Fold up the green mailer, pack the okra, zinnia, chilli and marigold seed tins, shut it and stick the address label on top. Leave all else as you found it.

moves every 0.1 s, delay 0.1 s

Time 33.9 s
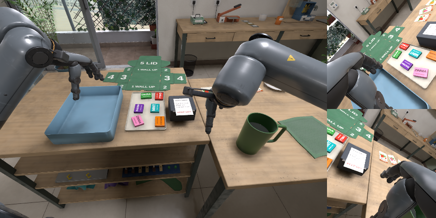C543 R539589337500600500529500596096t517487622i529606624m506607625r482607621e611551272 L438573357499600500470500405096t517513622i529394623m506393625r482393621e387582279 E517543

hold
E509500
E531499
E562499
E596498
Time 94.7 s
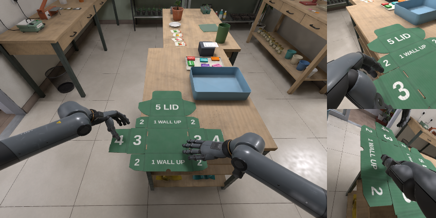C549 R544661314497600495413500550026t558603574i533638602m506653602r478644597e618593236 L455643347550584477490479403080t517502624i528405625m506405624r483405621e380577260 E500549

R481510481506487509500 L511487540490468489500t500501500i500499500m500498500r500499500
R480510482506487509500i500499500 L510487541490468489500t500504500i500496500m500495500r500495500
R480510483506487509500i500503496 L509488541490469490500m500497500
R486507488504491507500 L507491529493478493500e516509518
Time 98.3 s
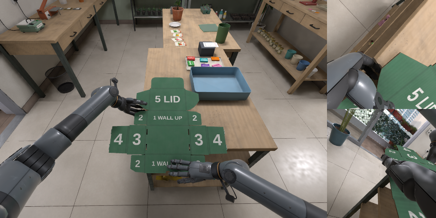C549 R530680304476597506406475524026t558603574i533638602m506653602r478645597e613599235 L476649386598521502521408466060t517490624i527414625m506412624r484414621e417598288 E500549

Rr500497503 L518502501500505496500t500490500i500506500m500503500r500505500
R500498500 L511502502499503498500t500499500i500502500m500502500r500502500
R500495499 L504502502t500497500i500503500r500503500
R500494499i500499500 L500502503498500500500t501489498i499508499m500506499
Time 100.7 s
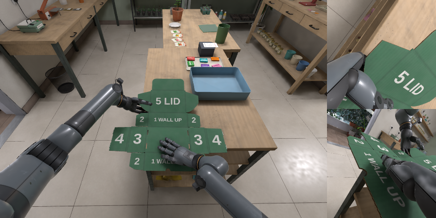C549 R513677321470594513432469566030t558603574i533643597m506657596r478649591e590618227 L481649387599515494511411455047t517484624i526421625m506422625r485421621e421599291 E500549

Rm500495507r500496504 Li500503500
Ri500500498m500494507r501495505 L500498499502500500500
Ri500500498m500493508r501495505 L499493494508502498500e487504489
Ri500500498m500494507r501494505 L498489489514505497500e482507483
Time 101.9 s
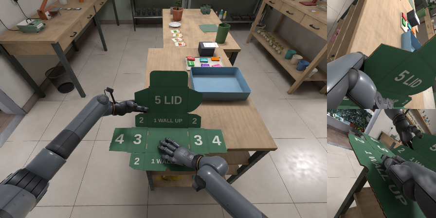C549 R513677321470595513432469566030t558603574i533643594m506656597r478647591e590618227 L480639374598510485493445417046t517484624i526422625m506421625r485421621e411608273 E500549

Ri500499502m500489512r501492510 L498499479518502497500
Ri500502498m500489512r501492510 L498501478518502497500m500502499r500502500
Ri500501499m500488513r501491510 L499503476520503497500
Ri500499502r501491511 L499505475522503498500i500501500
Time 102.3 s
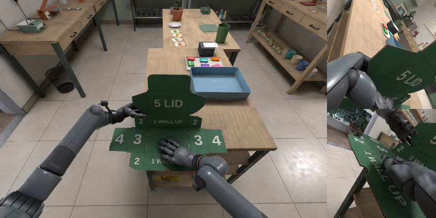C549 R513677321470594513432469566029t558603574i533643595m506655599r478647593e590618227 L479638364598511485489471405045t517484624i526424624m506422625r485421621e411614261 E500549

Rm500487513 L499508475523503498500
Ri500499502r501491511 L499509476522504498500i500500501
L500510478519504499500i500499501
Rm500487513r501489512 L500512480516503501500r500502499
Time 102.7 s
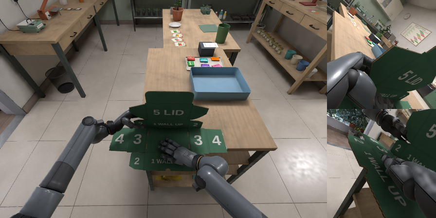C549 R513677322470594514432468566029t558603574i533642597m506654600r478646595e590618227 L479640353598514485483509402045t517484624i526424625m506422624r485421621e418620249 E500549

L500513481514503501500i500499500m500501500
Rm500487513r501488512 L500514482515503501500
R502512497r501488512 L499517482517504502500i500499500m500500501
L500516485514504503500m500499501
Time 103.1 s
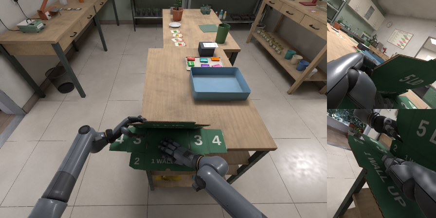C549 R513676322470594514432468566028t558603574i533642597m506653601r478645596e590618227 L478645345597519485480532407045t517484624i526423625m506423624r484421621e422622245 E500549

Rm500487512 L500503502499501501500m500499500
Rr501488512 L501489520482498499500r500504500
L502482528474496499500e481492512
L502482530474495499500e479490515
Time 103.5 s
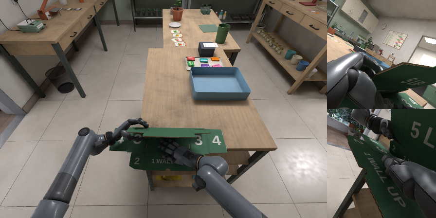C549 R513676322470594514432468566028t558603574i533642597m506653602r478645596e590618227 L478644347597519484479524405046t517484624i526422625m506422624r485423621e419621248 E500549

L501486529477495500500
L502489530480496501500r500501500
Rm500488511 L502493531481497502500
L502497532482497502500
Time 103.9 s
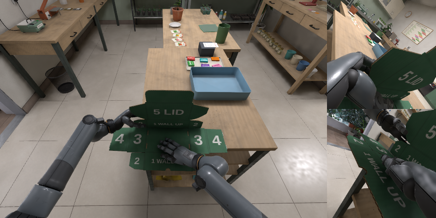C549 R513676322470594515432468566028t558603574i533642597m506652602r478644597e590618227 L479638358598514484485496401046t517484624i526422625m506422624r485423621e414617254 E500549

Rm500489511 L502504534483497502500r500500501
Rm500488512 L502510536485498502500r500498500
Rr501488512 L500514537486498503500
R502511497m500489511 L494513534488498503500
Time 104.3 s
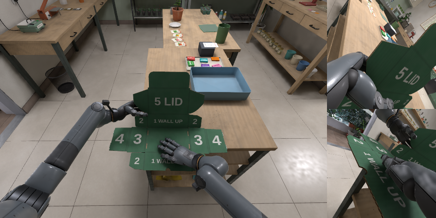C549 R513676322470594515432468566028t558603574i533642597m506653602r478645597e590618227 L480639372598513484488471405046t517484624i526422625m506422624r485423621e414612269 E500549

R502502497 L475507520493499502500
R502493498 L458501507
R501486499r501489510 L450498497
R503483501496499497500m500492508r501490509 L454496489501499502500
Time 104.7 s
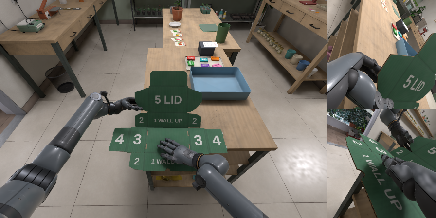C549 R513673321471595512431471567025t558603574i533642597m506647608r479639603e590618227 L467642380598514484491460409046t517484624i526422625m506422624r485422621e413606277 E500549

R511483508498493495500m500495504r501494505 L467495477506496509500e469501465
R519484515499487492500m500505495r500505496 L482495467511494516500e462501447
R523485518500484491500m500509492r499509491 L492496458513493520500e463498439
R524485519500483492500m500509492r499509491e526479540 L497497453514493521500
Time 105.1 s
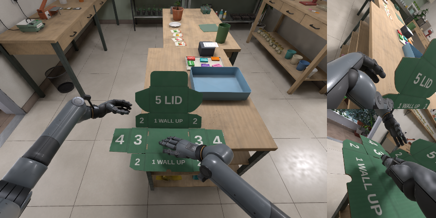C549 R518667324477597507423477560022t558603574i533642597m506641613r479632609e597615235 L455641372596527491500467406046t517484624i526422625m506422624r485422621e403606264 E500549

R522484520501484492500m500507493r499507493 L503498452515493521500
R519485520501484492500m500502498r499505495 L508499453515494520500t500499500i500501500r500501500e500506439
R512488518500486494500m500500499 L514501456519502517500
R504492514499489496500m500501499 L519506461523512514500i500502500m500501500
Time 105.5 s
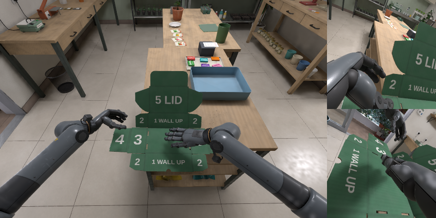C549 R528660333488599504409487539027t558603574i533642597m506651604r478643598e606606251 L455642352582556509517491402046t517484624i526422625m506422624r485422621e394606237 E500549

R498495512498491498500m500502497 L526512462525518514500t500496499i500503499r500501500
R495495512498491498500 L529515463526519514500t500498500i500502500r500501500
R495495512499491498500m500502497 L532516462526520514500t500497500i500502500
R495495511499491498500m500503497 L533517461526520514500t500500501m500501500
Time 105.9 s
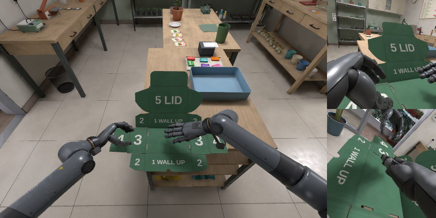C549 R528658338492600501403492525027t558603574i533642597m506651604r478644597e605603261 L465646335572568515494528404041t517482623i526425625m506423624r485423621e392602226 E500549

R494495511499491499500m500503497 L533517460526520514500t500498500r500502500
R494495511499491499500 L533518459525519514500t500499500m500501500r500501500
R494495511498490498500m500502498 L532519458525519515500m500502500r500502500
R494495511498491498500 L531519458525519514500
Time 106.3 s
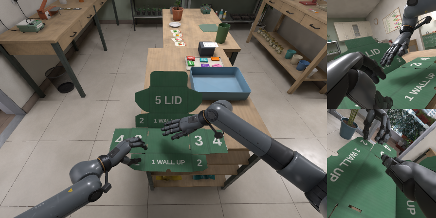C549 R525655343495600498401495509028t558603574i533642597m506653602r478644597e600600273 L480655316560575526456558432039t517480624i526426625m506424624r485424621e388598226 E500549

R496496508499494499500 L521513471517514509500
Rm500500499 L509506489
Rm500499501
Rm500498502
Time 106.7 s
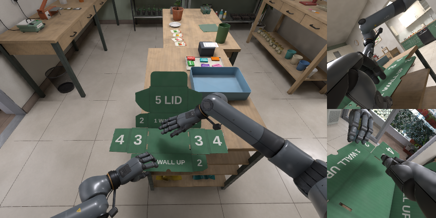C549 R524654346496600496400496502029t558603574i533642597m506655600r478644597e598599277 L487659306556576532440565453038t517480624i526426625m506426624r485426621e388598227 E500549

hold
Rm500499501
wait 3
Rt501499500i500499501
Rt516486508i499493508m500496504r500499501
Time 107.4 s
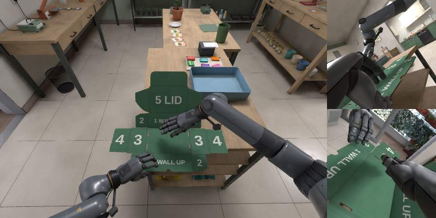C549 R524654346496600496400496502028t558603574i533642597m506653602r478644597e598600277 L487659307557576532440564452038t517480624i526426625m506426624r485426621e388598227 E500549

Rt522459526i498485515m500484513r501492508
Rt507429543i497470523m500470519r502483515
Rt467410543i497470519m500469516r503471519
Rt441420526i498479512m500470510r503472516
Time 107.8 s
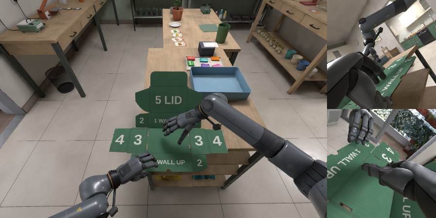C549 R524654346496600496400496502055t577555606i531622615m506631617r479633608e598600277 L487659307557576532440564452038t517480624i526426625m506426624r485426621e388598228 E500549

Rt449448508i499490505m500482505r502480509
Rt474475498r501490504
Rt488490497
R500502500m500499500 L501502500501499500500
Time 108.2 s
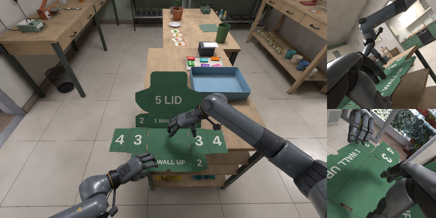C549 R524654346496600496400496502096t522490623i529606624m506608625r482608621e598600277 L487659307557576532440564452038t517480624i526426625m506426624r485426621e388598228 E500549

R499506500 L506506498503496500500
R499510500 L510510497505494499500
R500512499 L512511496506493499500
R500512500 L512511497506492499500
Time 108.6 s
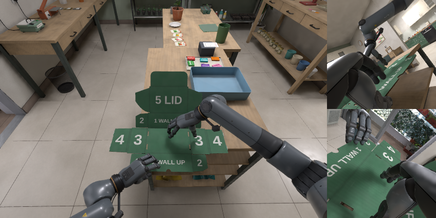C549 R524657346496600496400496502096t517487622i529605624m506607624r482607621e597600277 L490662306555574539444567452038t517480624i526426625m506426624r485426621e393603222 E500549

R499512500 L511511498505492499500
R499511500 L510509500505494499500
R500510500 L508504505
R500509500 L507502509
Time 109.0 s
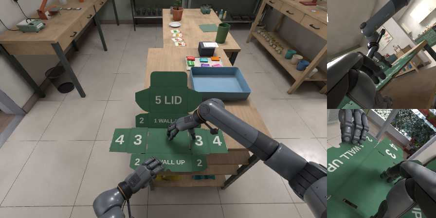C549 R523662346496600496400496502096t517487622i529605624m506607624r482607621e595602277 L495666307552569550450572452038t517480624i526426625m506426624r485426621e405611213 E500549

R500510500 L505500512
R501512500 L504494512499500501500
Rt500502501 L503478511497500503500
R502512500m500501501 L503466511494500505500
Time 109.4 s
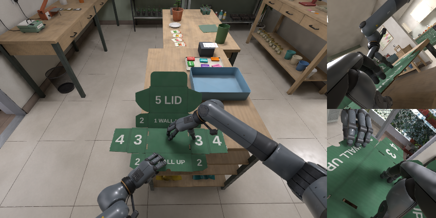C549 R523663347496600497400496502096t517485621i529605624m506606624r482607621e595602278 L497664311551570549449571452038t517480624i526426625m506426624r485426621e407612216 E500549

Rt500503501 L503461518492500507500
Rt499504501 L504462527490500510500
L504468536488500513500
L505478541486500515500t499495500
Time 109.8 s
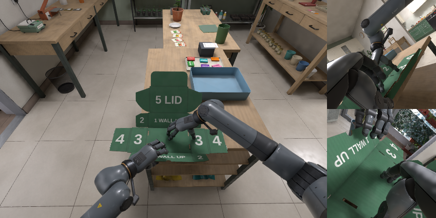C549 R523663348496600498400496502096t517485621i529605624m506607624r482607621e595602278 L498648321540584537439555442042t518484624i526426625m506426624r485426621e416617217 E500549

Rt499505502 L505489544484500516500
Rm500501502 L505498544484499516500t498493499
L505506540485500515500t498493499
Rt499506502 L504507530489500512500t498493499
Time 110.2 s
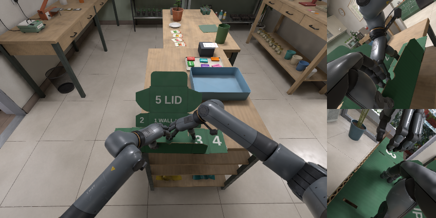C549 R523662347496600498400496502096t517486621i529605624m506607625r482607621e595602277 L499646334521596520431529434041t518483624i526426625m506426624r485426621e422623235 E500549

L501503508497498504500t498493499
L498499488504497496500
L496499479507497493500
Rm500501500 L492502479506496493500
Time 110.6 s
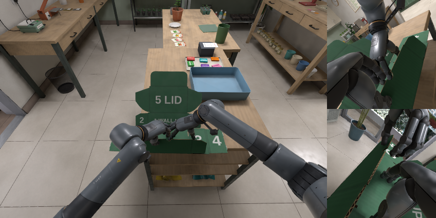C549 R523662347496600498400496502096t517487622i529605624m506607625r482607621e595602277 L499646335518597518432525431035t516478623i526426625m506426624r485426621e424623242 E500549

L483508482502494491500
L475513484498493489500t499501500
L470515485497492488500e488489462
L468514488496493489500t500502500e485487468
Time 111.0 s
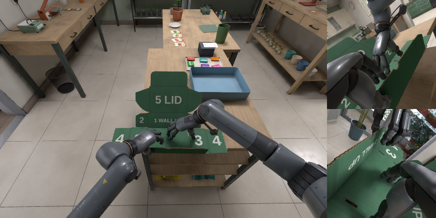C549 R523662347496600498400496502096t517487622i529605624m506607625r482607621e595602277 L491649326530593522443535426034t516477623i526426625m506426624r485426621e420621224 E500549

L466513493496494491500t500502500e479485480
L465510499496495492500t501503500
L466509502495495492500
Rt498506501 L472505509496496494500
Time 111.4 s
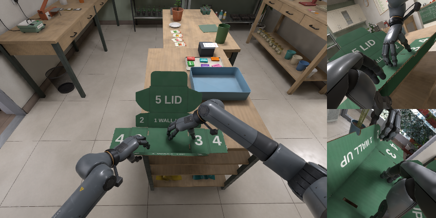C549 R523662347496600498400496502096t517487622i529605624m506607625r482607621e595602277 L475653323542589519456538419038t516480623i526426625m506426624r485426621e409613214 E500549

Rt498506502 L484499522497498497500
Rm500500501 L496494533
L503492537
L510494534
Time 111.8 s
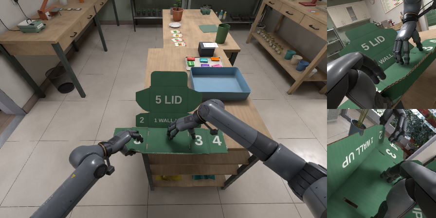C549 R524662347496600498400496502096t517486622i529605624m506607625r482607621e595602277 L472652332544588518459537417040t517482623i526426625m506426624r485426621e405613221 E500549

L521497526t500498500
L531500515
L536504502t500497501
Rt499507502m500501500 L536508492
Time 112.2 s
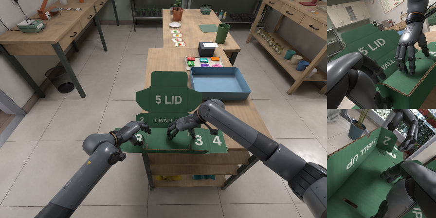C549 R524662347496600498400496502096t517486622i529605624m506607625r482607621e595602277 L481650340544588518459537417039t516482623i526426625m506426624r485426621e412618231 E500549

Rm500500501 L534513485
Rm500500501 L525512487t501500500i500498500m500498500r500498500
Rm500499500 L505501502t502502500
Rm500499500 L487490516t502504500i500497500m500497500r500497500e493498510
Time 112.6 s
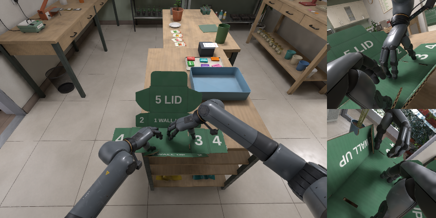C549 R523662347496600498400496502096t517487622i529605624m506608625r482607621e595602278 L492653336543588518459538417039t516480624i526425625m506424624r485424621e422622228 E500549

L478486521t501505500r500497500
L474488520t500506499i500498500m500498500
L467491519t500505499i500496500m500497500r500497500
Rm500499501 L460494518t499503500i500497500
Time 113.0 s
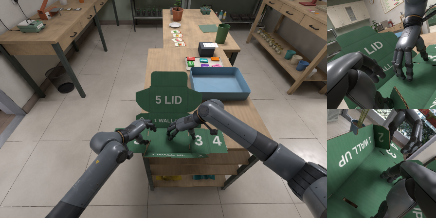C549 R523663347496600498400496502096t517486622i529605624m506608624r482607621e595602277 L483648342544588518459537417046t517485624i526422625m506422624r485422621e417621233 E500549

Rt499508502 L456496517t499504500i500495500m500495500r500495500
Rm500499502 L461497514
L479499508t500502500
L495501504500500500500r500499500
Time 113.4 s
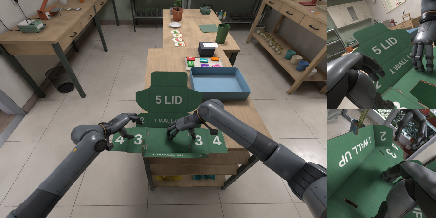C549 R524662347496600498400496502096t517486622i529605624m506607624r482607621e595602277 L467646348544588518459538417055t517489623i527417625m506417624r484417621e404613237 E500549

hold
L500501502
Rt499509502m500498501
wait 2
Rt499510502
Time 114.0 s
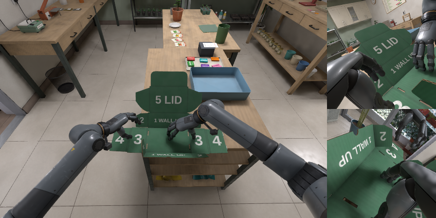C549 R524662347496600498400496502096t517487621i529605624m506608625r482607621e595602277 L467646348544588518459538417056t517489624i527417625m506417624r484417621e403613237 E500549

R500513499499500499500 L499502506499499498500
R500513498505500499500 L490504528493496489500
R500512497512500500500t498508502 L479506555487492477500e502498545
R500512497515500500500t498507501m500496501 L473507570483489471500e511498557
R500512498515499500500t499505500 L477509569483489470500e521499559
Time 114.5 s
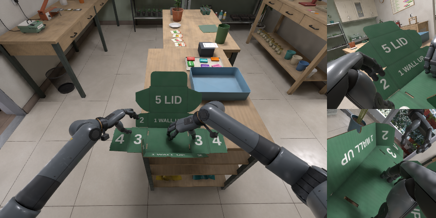C549 R524662347498599511400497502096t517487622i529605624m506608625r482607621e599603272 L461647363561578512474534410056t517489624i527417625m506417624r484417621e405613253 E500549

R501511499510499501500 L492514561490493476500
Ri500502499 L508520551497497482500
L525520530502500487500
Rt499505501 L534517510503502490500t500501500i500499500m500499500r500499500
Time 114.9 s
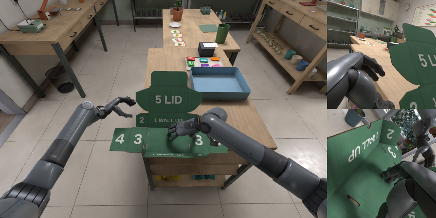C549 R524662346498597523400498502096t517487621i529606624m506605625r482607621e600604268 L460651386583555509491529405056t517489624i527417625m506417624r484417621e420612275 E500549

Rm500501500 L525509497498500492500
L510500492491499492500t500502500i500498500m500498500r500498500
R500511501500499501500 L502497490487498492500t500503500i500498500r500498500
L500497490486498492500m500498500
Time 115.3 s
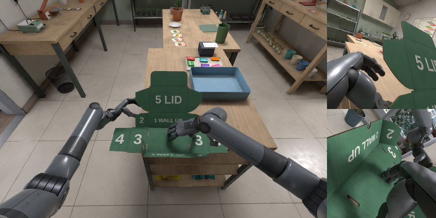C549 R524662346498597523400498502096t517487621i529605624m506605625r482607621e600604268 L469653384589546507494526404057t517490624i527416625m506416624r484416621e423613274 E500549

L500496489486498492500t500504500i500498500m500498500r500498500
Rm500502499 L501496489486498492500t501504500i500498500m500498500r500498500
Ri500503499 L502498490486499491500t501505500i500497500m500497500r500497500
L505499491487500490500t501505500
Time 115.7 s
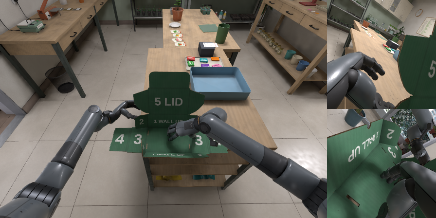C549 R524662346498597523400498502096t517487621i529605624m506607625r482607621e600604268 L469650378594534501499504400064t516494624i527414625m506413624r484413621e418615268 E500549

L507500492487500489500t501505500i500497500m500497500r500497500
L510501492488500490500t501506500
L516502494490505491500t501508499i500496500m500496500r500496500
L523502497493510493500t501507499
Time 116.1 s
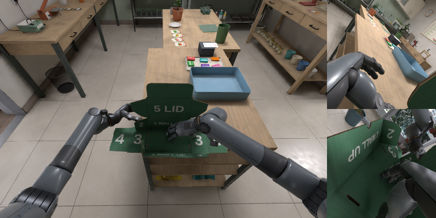C549 R524662347499597523400498502096t517487621i529607623m506608624r482607621e600604268 L473649374598519495498486401071t517498624i527410625m506410624r484410621e419615267 E500549

L524502502497511494500t501509499i500495500m500495500r500495500
Rt500505501 L522503503499509495500t501506499i500499499m500499500r500499500
L514503502501504498500
L507502500503500501500t499500500i500501500m500503500r500503500
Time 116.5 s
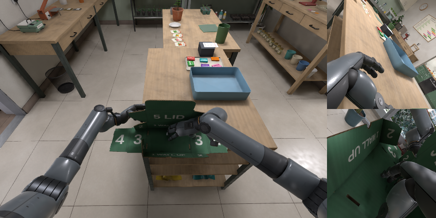C549 R524662346498597523400498502096t517487621i529607623m506608624r482607621e600604268 L482649373598510481482483403079t519502623i528407625m506406624r483406621e424613274 E500549

Ri500500499 L503501499503499502500t498496500i500502500m500501500
Ri500499500 L502501499503499502500t498490501i500506501m500503500r500504500
L502501499503498502500t499481500i499512500m500505500
L501502499503498502500t500477499i499514500m500508500r500505500
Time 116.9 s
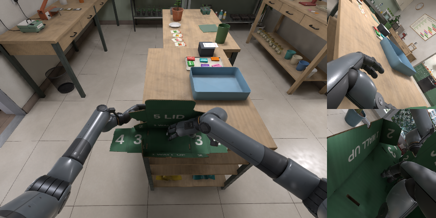C549 R524662347499597523400498502096t517487621i529607622m506608624r482607621e600604268 L483649372597513482484487402068t518495624i527411625m506409624r484410621e424615272 E500549

Ri500498501 L501501498503499502500t501474496i499516499m500510499e495501493
L501501498503499502500t499507500i500498500m500501500r500502500
L502501498503498502500t499513500i500497500m500503500r501506500
L502501497503498502500t498517502i500496501m500503501r501507500
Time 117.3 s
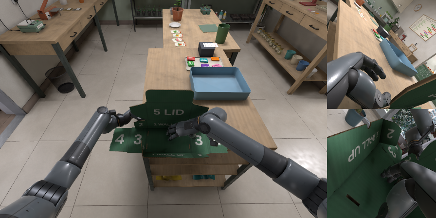C549 R524662347499597523400498502096t517487621i529607623m506608624r482607621e600604268 L484649371597516484486490402034t518472622i526425624m506417624r484414621e423615270 E500549

Ri500498501 L501501496503499502500t499513500i500499500m500502500r500504500
L501501496502499502500t500505500i500501500m500501500r500501500
Ri500497501 L503502495502499502500t500501500m500502500r500501500
L503502493502499502500t500498500i500502500r500502500
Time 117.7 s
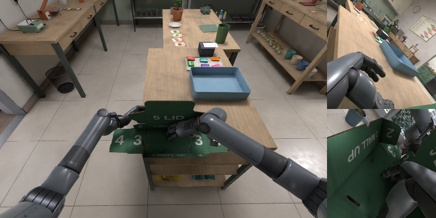C549 R524662346499597523400498501096t516487621i529607623m506608624r482607621e600604268 L484649369597520487488494401052t517488624i527420625m506419624r484419621e422617266 E500549

Rt502505501 L503503492503499502500t500497500m500501500r500504500
Ri500496501 L504504492503499502500t500491499i499507500m500503500r500505500
L504505492502499502500t501483496i499512498m500506499
L504505492502499502500t500481495i499515497m500509498r501506500
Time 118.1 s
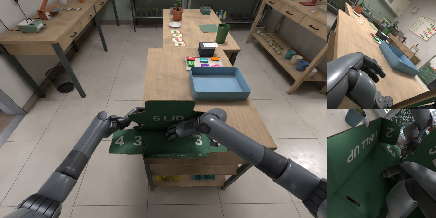C549 R524662346498597524400498501096t516487621i529608623m506608624r482607621e600604268 L485649366597524489489498401040t518478623i526423625m506421624r485422621e421618262 E500549

Rt503505501i499495501 L505506492502499501500t500483495i499514497m500510498
L508508493t499492498i499507499m500506499r501506500
Ri499492502 L509510493i500504500m500505500
Rt504505501i499491503 L510510493t498504503m500503501r500504500
